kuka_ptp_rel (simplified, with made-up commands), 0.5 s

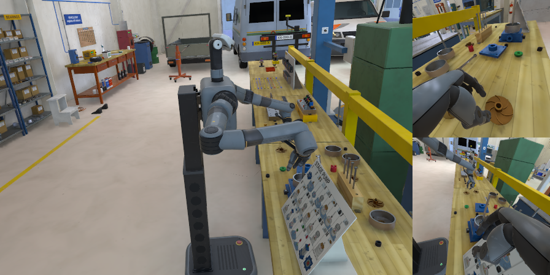R joints -39 75 35 118 123 -78 -37, 332 -381 282, -32 27 -91, 64 77 0, 24, tips 17 27 124, 25 67 124, 6 67 125, -13 40 66. L joints 39 51 -42 45 112 -77 -63, 527 384 60, -39 -20 -90, -57 82 7, 17, tips 17 -23 123, 26 -70 125, 6 -44 75, -13 -40 67. Torso joints 800. Base. Camera -36 -1557 933, 0 92 -38, 100 -3 -7

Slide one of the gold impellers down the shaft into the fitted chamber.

R: PTP_REL {A1 0.24, A2 0.22, A3 -0.03, A4 -0.21, A5 0.18, A6 -0.12, A7 0.12}
R: GRIP(24.5)
L: PTP_REL {A1 -5.10, A2 3.35, A3 -2.58, A4 9.55, A5 2.53, A6 5.34, A7 2.56}
L: GRIP(17.1)
SET_torso({t1 -1.8})
